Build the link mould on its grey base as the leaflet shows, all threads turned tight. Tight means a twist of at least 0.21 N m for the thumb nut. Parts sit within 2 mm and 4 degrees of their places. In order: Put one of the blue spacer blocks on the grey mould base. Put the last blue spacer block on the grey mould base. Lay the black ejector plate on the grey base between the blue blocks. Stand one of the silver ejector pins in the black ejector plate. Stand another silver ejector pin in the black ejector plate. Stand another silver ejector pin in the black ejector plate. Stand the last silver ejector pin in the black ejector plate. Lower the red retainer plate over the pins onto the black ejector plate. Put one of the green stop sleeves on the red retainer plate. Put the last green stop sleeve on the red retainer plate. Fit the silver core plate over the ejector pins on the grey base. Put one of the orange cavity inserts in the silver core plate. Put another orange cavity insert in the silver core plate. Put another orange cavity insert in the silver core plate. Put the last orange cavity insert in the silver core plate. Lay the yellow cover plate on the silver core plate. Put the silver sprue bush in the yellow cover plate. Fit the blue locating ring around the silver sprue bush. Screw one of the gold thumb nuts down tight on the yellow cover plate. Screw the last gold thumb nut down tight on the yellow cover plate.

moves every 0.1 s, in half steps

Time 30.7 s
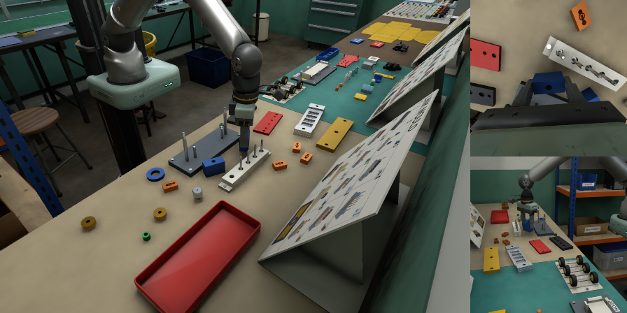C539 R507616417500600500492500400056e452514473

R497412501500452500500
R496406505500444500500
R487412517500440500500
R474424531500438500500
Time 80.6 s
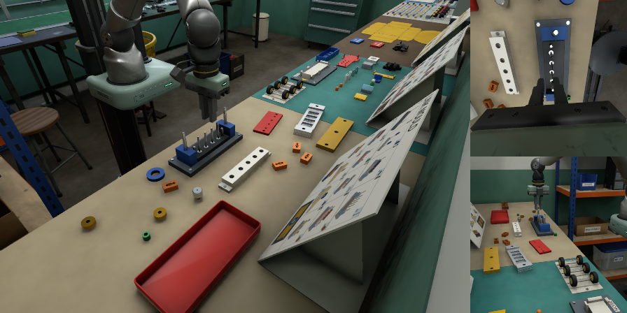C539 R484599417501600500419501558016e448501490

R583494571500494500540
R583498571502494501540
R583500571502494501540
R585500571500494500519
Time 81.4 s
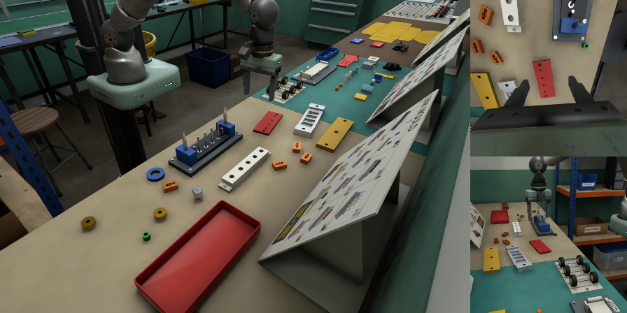C539 R521598449500600500414500551074e459506506

R560554552500494500500
R535574528500494500500
R513578511501494498500
R502560501
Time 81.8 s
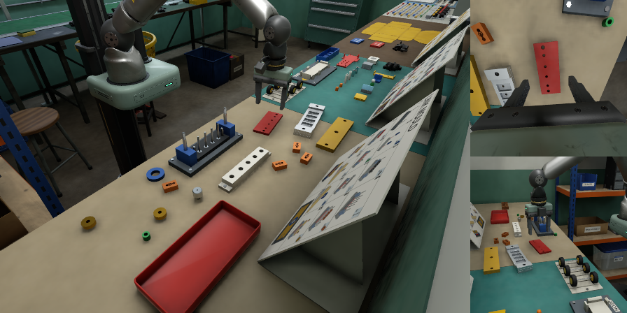C539 R529613456500600500412500547074e466514507

R500536500
hold
R500504500
hold
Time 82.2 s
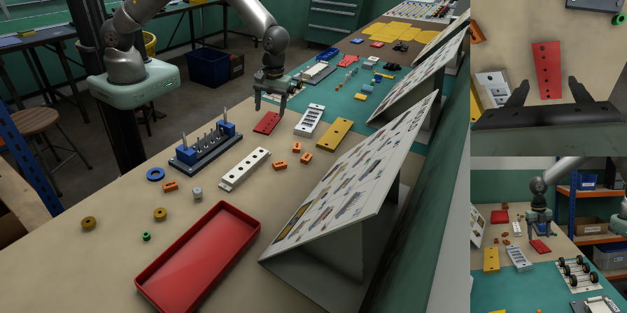C539 R529618456500600500412500547074e467515506

hold
R500508500
R500516500
R500530500
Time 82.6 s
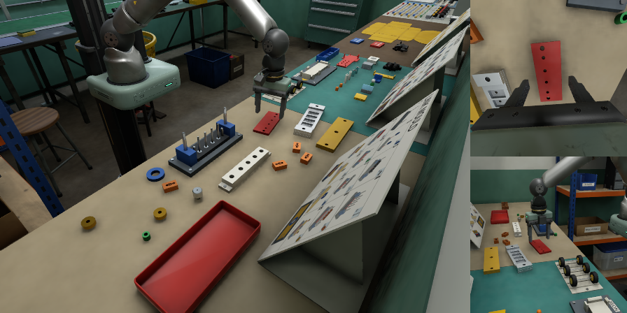C539 R529620456500600500412500547074e468516506

R498538499
R498538499
R500528500
R502516501
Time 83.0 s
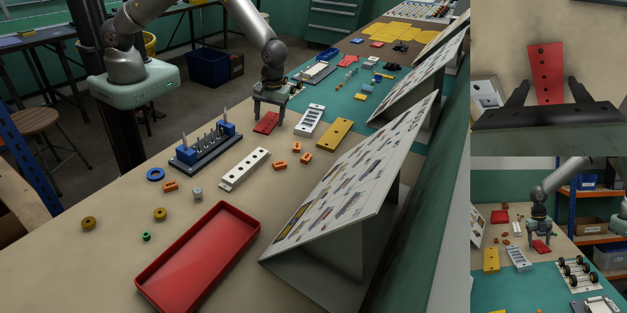C539 R529627456500600500412500547074e470520505

R500508500
Re504504506
hold
hold
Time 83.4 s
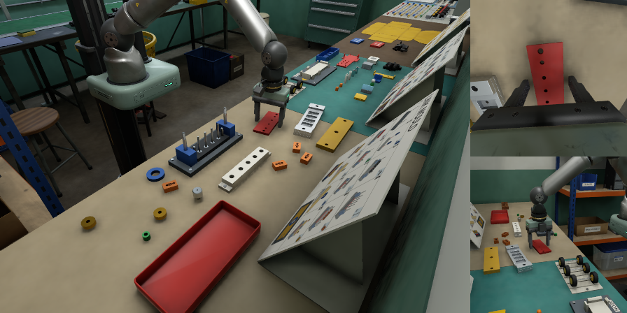C539 R529628456500600500411500547074e471520506

R500500500
R500500500500500500460
R500500500500500500460
R500500500500500500460
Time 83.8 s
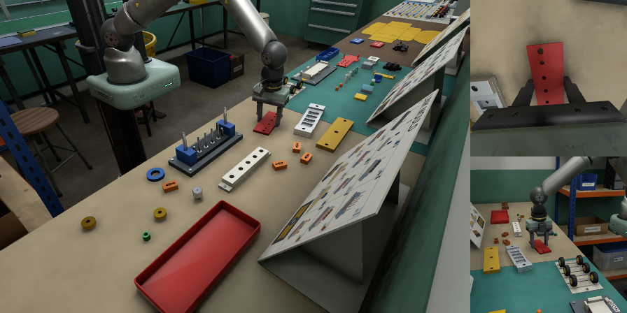C539 R529628456500600500411500547056e471520506

R500500500500500500490
R500492500500500500490
R500480500500500500490
R500454500
R500428500500502500500
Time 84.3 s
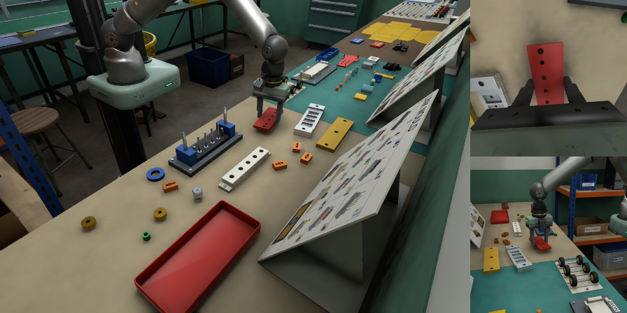C539 R529622456500600500412500547056e470518506

R497404497500506500500
R492394493500506500500
R475402480500506500500
R451424461500506500500
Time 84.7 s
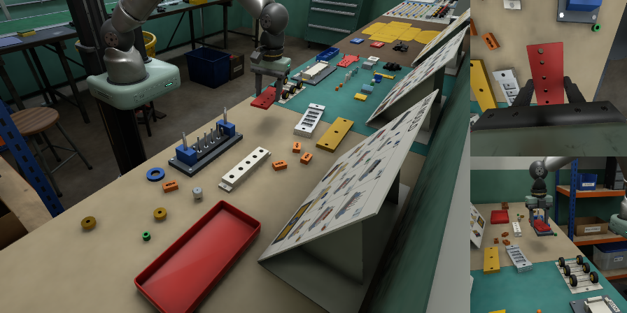C539 R525601453500600500414500551056e462509508

R428448446500506500500
R416468437500506500500
R415478435500506500500
R415482435500506500500
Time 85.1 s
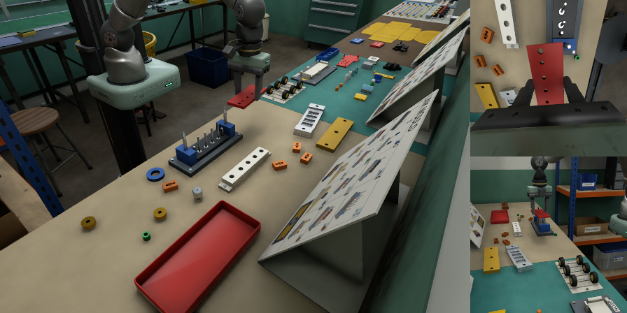C539 R507595439501600500416501555056e453501503

R415480435499506502500
R415480435499506502500
R415486437500506500500
R415494437500506500500e479494471
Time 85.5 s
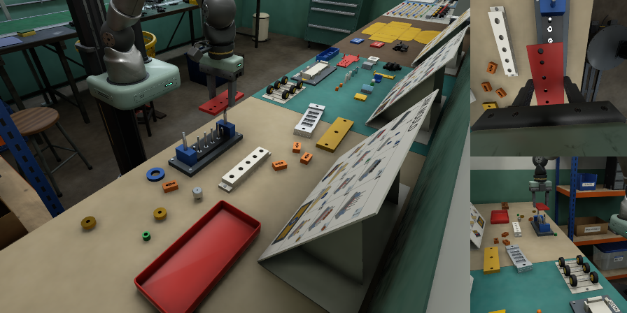C539 R488592425500600500419500558056e446497497

R428518446500506500500e493504472
R454550464500506500500
R473560480500506500500
R490544492
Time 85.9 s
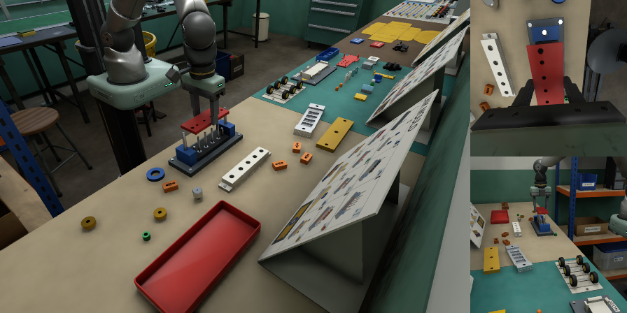C539 R479602417500600500421500562056e447500491

R497522501
R501506503
hold
hold
hold
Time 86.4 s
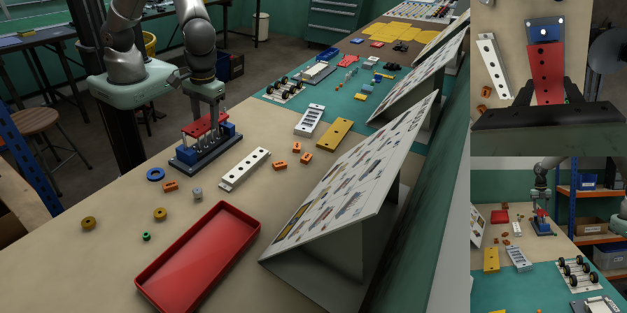C539 R479604418500600500421500562056e448501490

R500500500
R500504500
R498506499
R498508499
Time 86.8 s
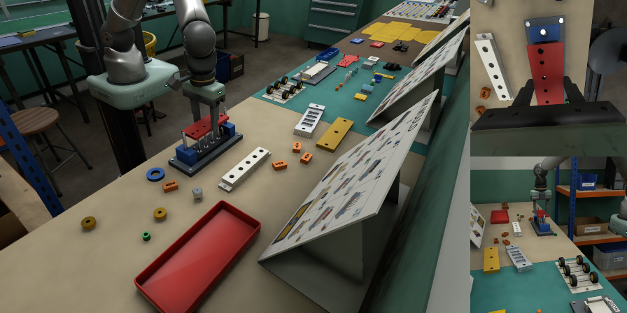C539 R479606417500600500421500562056e448501490

R500508500500502500500
R502508501
R500508500
R500508500
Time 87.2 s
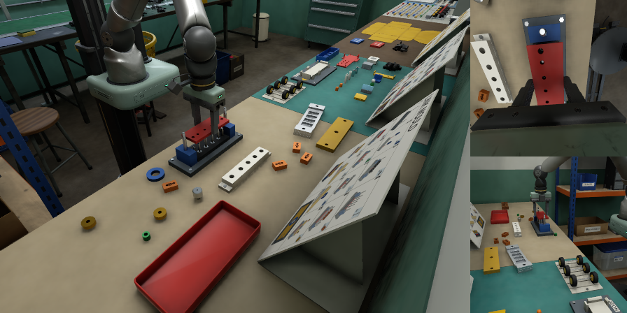C539 R479609417500600500422500563056e449503489

R499508502
R499508502
R500506500
R500506500
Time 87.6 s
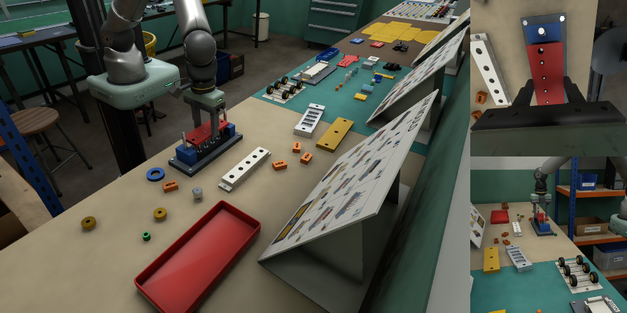C539 R479611417500600500422500563056e450503488

R500508500
R500508500
R500508500
R500506500
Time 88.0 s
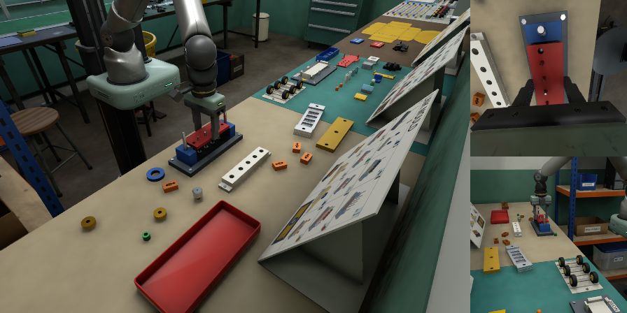C539 R479614418500600500422500562056e451504487

R500506500
R500508500
R498508499
R500510500
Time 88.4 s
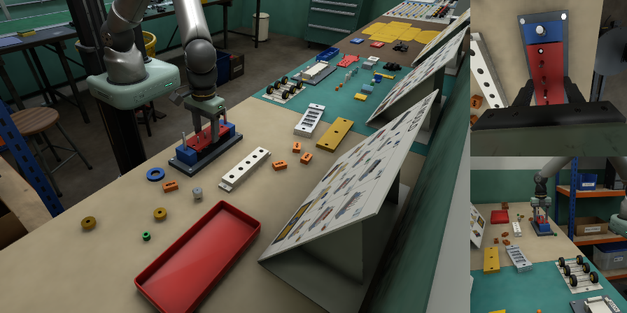C539 R479616418500600500422500562056e451505487

R500508500
R500508500
R500508500
R500508500
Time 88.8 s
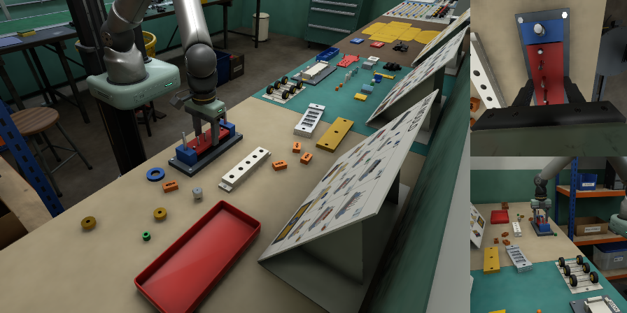C539 R479618418500600500422500562056e452506486

R500506500
R500506500
R500508500
R500508500
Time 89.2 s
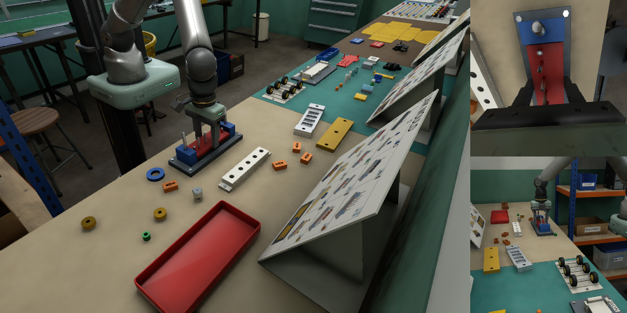C539 R479621418500600500422500562056e453507485

R500504500
hold
hold
R500498500
hold
hold
hold
R500496500
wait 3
R500500500500500500510
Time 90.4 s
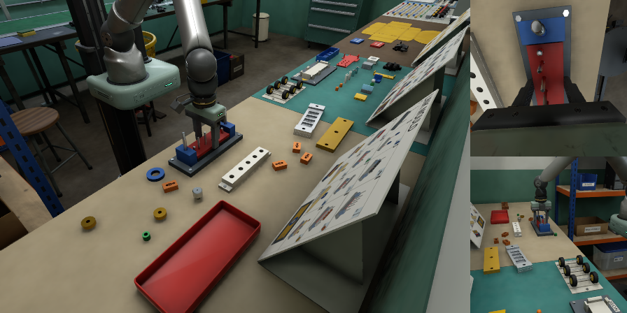C539 R479621418500600500422500562056e453508485

hold
hold
hold
R500498500
R500490500
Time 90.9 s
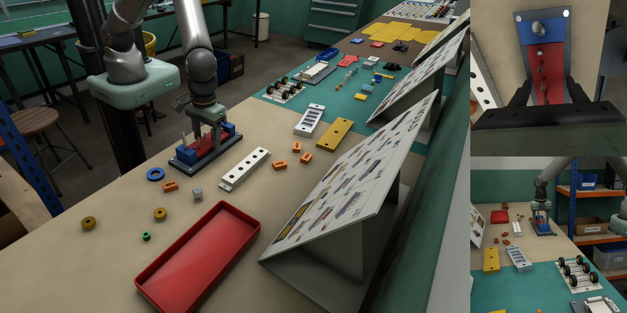C539 R479620417500600500422500562066e453508485

R500476500500498500500
R500450500500492500500
R501428503500486500500
R505414517500480500500
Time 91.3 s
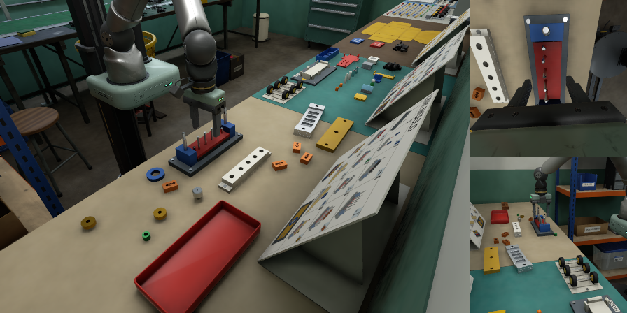C539 R479608418500600500417500556066e449503488

R509416533500476500500
R517440559500474500500
R525470584499476502500
R531492596499478502500
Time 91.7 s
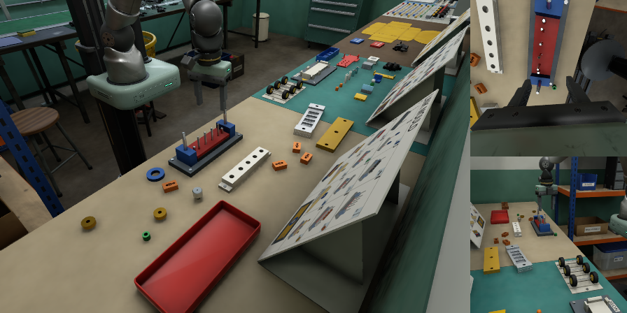C539 R484597433500600499408500540066e442494498

R529508596502478501468
R525534584502476501500
R520560567500474500500
R511574540500478500500
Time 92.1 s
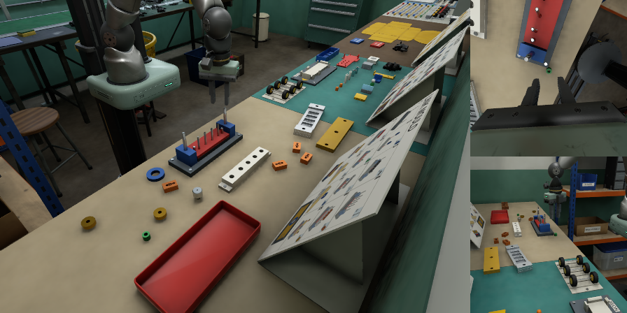C539 R488606450500600499402500522034e441492505

R503574514500482500500
R501558503502488501500
R500536500
R500516500500498500500
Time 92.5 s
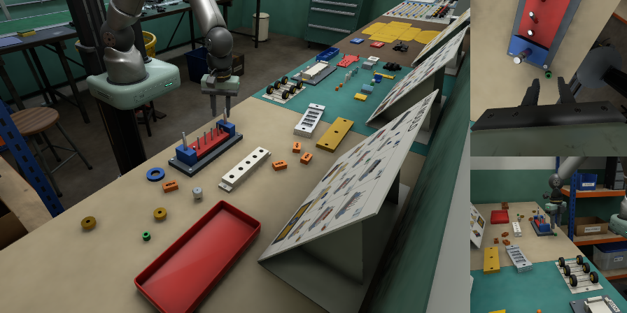C539 R488617450499600500401499515034e447497502

R500504500
hold
hold
R500508500
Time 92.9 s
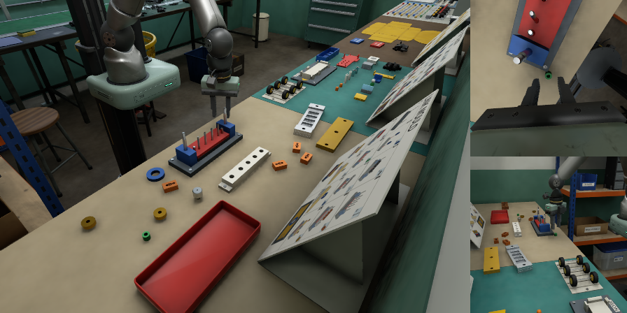C539 R489618450499600500401499515034e447497501

R500518500
R500530500
R500538500
R500536500
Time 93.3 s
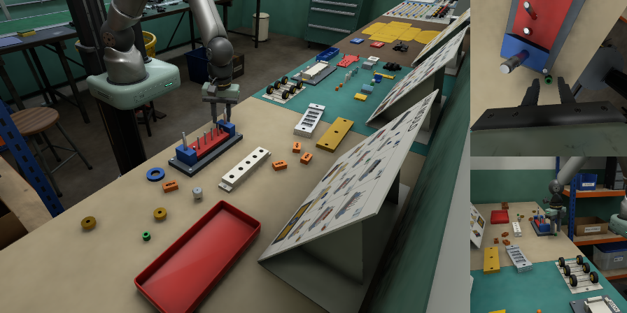C539 R489625450499600500401499515034e450499500

R500526500499500497500
R500516500
R500508500
hold
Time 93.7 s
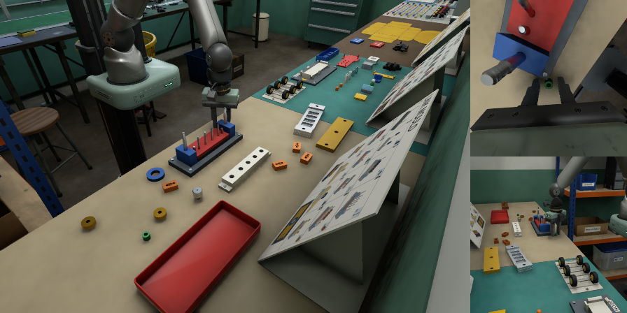C539 R489628450500600499401500514034e452501498

hold
R500500500500500500466
hold
hold
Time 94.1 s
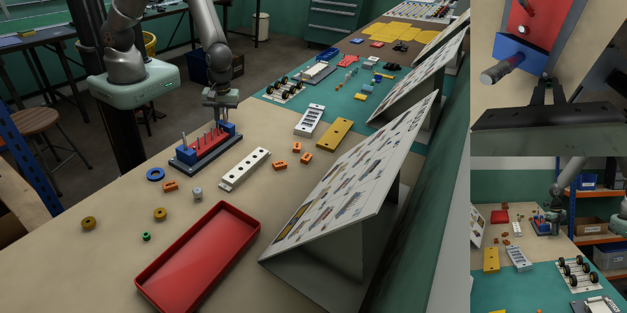C539 R489628450500600499401500514014e452501498

hold
R500498500
R500490500
R500476500500504500500
R501454498500508500500
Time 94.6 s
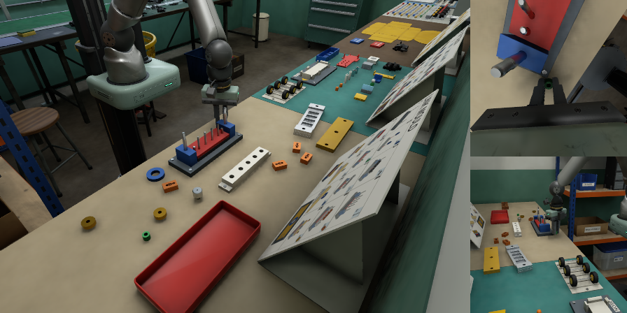C539 R489624450500600499401500517014e451500499

R500432494500512500500
R499418485500518500500
R501412475502522501500
R502416458501522503500e484488509
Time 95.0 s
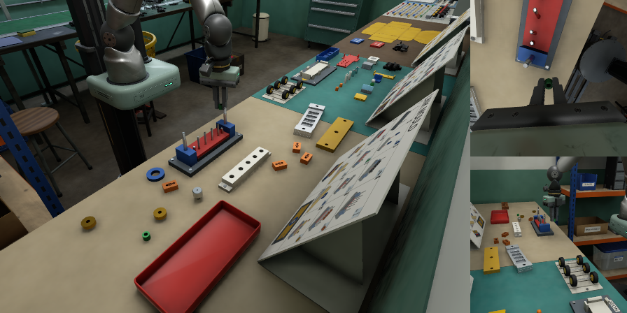C539 R489606446500600500405500530014e444494503

R504422444499520502500e494496498
R505430434500522500500e498502487
R502444430500524500500
R502500443500528500500
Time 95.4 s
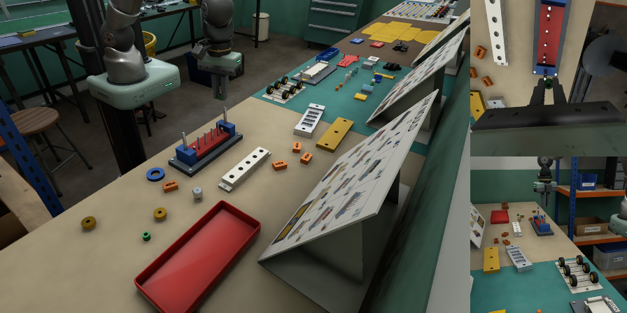C539 R490592432500600500411500546014e443494501

R504554461500530500500
R501576479500524500500
R500572494498518499500
R500554500498512499500
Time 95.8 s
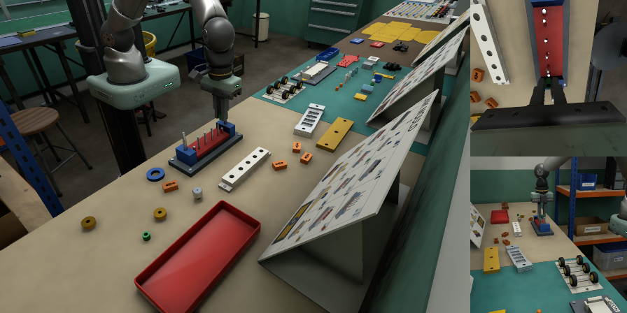C539 R490608428500600500421500561014e451501496

R500534500
R498514499
R499504502
hold
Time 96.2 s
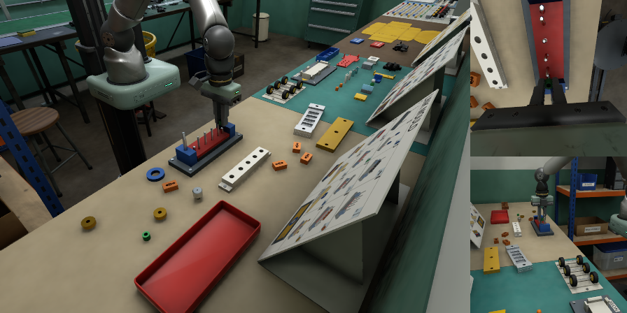C539 R490611428500600500421500562014e452503495

R500500500
hold
R500504500
R502510501
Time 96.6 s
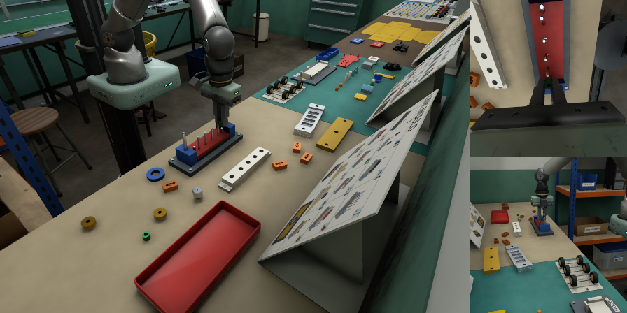C539 R490611428500600500421500562014e453503495

R502512501
R500510500
R499510502
R499510502
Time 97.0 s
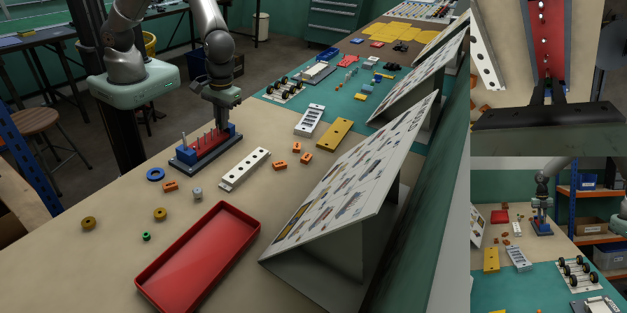C539 R490614429500600500421500562014e453504494

R502510501
R500510500
R500510500
R500512500
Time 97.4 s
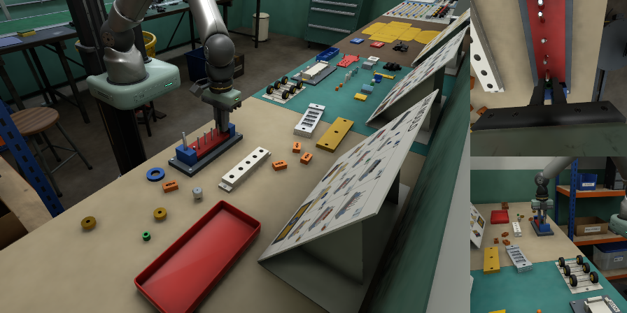C539 R490616428500600500421500562014e454505494

R500510500
R500510500
R500510500
R500510500
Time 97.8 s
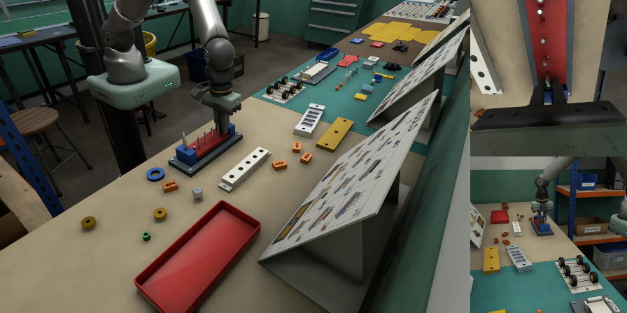C539 R490618428500600500421500562014e455506493

R500510500
hold
hold
R500500500
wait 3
R500500500500500500512
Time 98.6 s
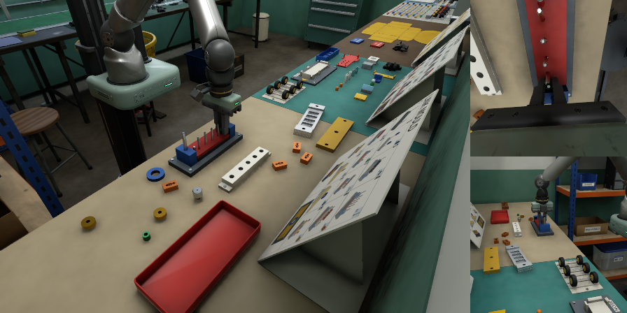C539 R490619428500600500421500562014e455506493

hold
hold
hold
hold
R500488500500502500500
